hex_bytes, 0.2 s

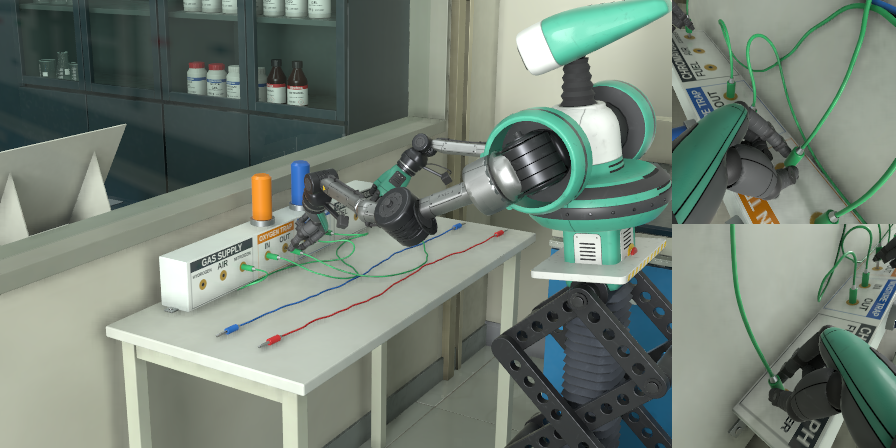R 115 737 2573, -41 72 56, -50 34 -80, 0, tips 16 36 125, 16 58 126, 7 45 63, -10 43 56, -22 42 51. L -101 737 2245, -66 75 11, -52 -33 -79, 2, tips 14 -35 124, 16 -61 126, 6 -43 74, -10 -40 66, -22 -39 60. Base. Camera 1574, 0 29 96, 100 0 0

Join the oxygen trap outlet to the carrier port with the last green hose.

800800800800800800FFF800800800800800800800800800800800800800800800813801814800800800F4F800800800800800800800800800800800800800800800800800800
